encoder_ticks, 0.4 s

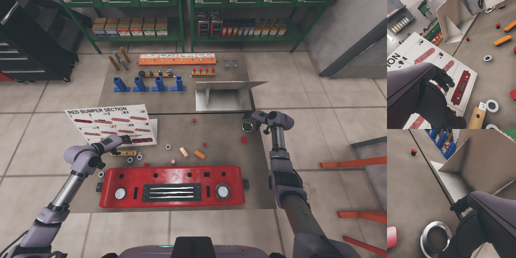R joints 24 21 62 49 -63 -54, 571 -383 67, 2 1 -100, 81 59 3, 96, tips 15 -9 124, 26 103 125, 5 104 126, -11 40 66, -27 37 60. L joints -20 49 114 59 -51 -22, 390 391 142, 2 -2 -100, -82 57 -3, 64, tips 15 -8 124, 24 -86 125, 5 -86 126, -11 -40 66, -27 -37 59. Torso joints 668. Base. Head 0 69. Camera 216 0 875, 36 0 -93, 0 -100 0
2323,2285,2759,2605,1336,1436,96,15,-9,124,26,103,125,5,104,126,-11,40,66,-27,37,60,1825,2606,3347,2722,1473,1795,64,15,-8,124,24,-86,125,5,-86,126,-11,-40,66,-27,-37,59,668,0,0,2048,2047,2831

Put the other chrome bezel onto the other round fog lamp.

2378,2263,2579,2635,1418,1319,96,15,-10,124,26,104,125,5,104,126,-11,39,66,-27,37,60,1825,2606,3347,2722,1473,1795,64,15,-8,124,24,-86,125,5,-86,126,-11,-40,66,-27,-38,59,668,0,0,2048,2047,2831
